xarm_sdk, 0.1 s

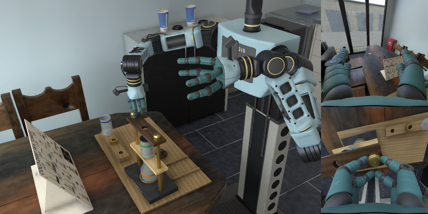R 504 -146 316, 0 0 -100, -17 -99 0, 23, tips 18 -19 131, 19 19 131, -19 7 127, -19 -6 127. L 518 271 645, 93 -37 -7, -37 -93 2, 112, tips 19 66 131, 19 -66 131, -19 -66 131, -19 66 131. Base. Camera 900 886 992, -38 -77 -51, -88 47 -6
right.set_servo_cartesian([503.8, -146.1, 316.2, 179.9, -0.1, -9.7])
right.set_gripper_position(172)
right.move_thumb(18.4, -19.4, 130.9)
right.move_index(18.6, 19.4, 131.1)
right.move_middle(-18.6, 6.8, 127.1)
right.move_ring(-18.6, -6.5, 127.2)
left.set_servo_cartesian([518.0, 270.6, 645.0, 160.6, -85.7, -2.3])
left.set_gripper_position(850)
left.move_thumb(18.6, 66.1, 131.0)
left.move_index(18.6, -66.1, 131.0)
left.move_middle(-18.6, -66.1, 131.0)
left.move_ring(-18.6, 66.1, 131.0)
base.move(0.0, 0.0, 0.0)

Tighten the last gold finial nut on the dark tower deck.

right.set_servo_cartesian([503.3, -146.9, 316.2, 179.8, 0.0, -8.9])
right.set_gripper_position(232)
right.move_thumb(18.4, -24.9, 130.8)
right.move_index(18.6, 24.9, 131.1)
right.move_middle(-18.6, 14.9, 128.1)
right.move_ring(-18.6, -14.5, 128.2)
left.set_servo_cartesian([517.8, 270.6, 645.1, 161.1, -85.8, -2.8])
left.move_index(18.6, -66.2, 131.0)
base.move(-0.1, -0.1, 0.0)
